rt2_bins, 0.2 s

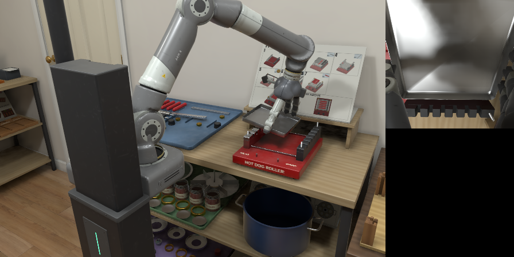R 545 -235 134, 0 24 -97, 100 6 2, 152, tips 0 -101 171, 30 100 172, 0 101 172, -30 101 172. Base. Camera -592 -725 620, 72 58 -39, 61 -79 -5

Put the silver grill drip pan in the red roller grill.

0 128 125 126 130 127 128 0 128 128 128 128 128 128 128 128 128 128 128 128 128 128 128
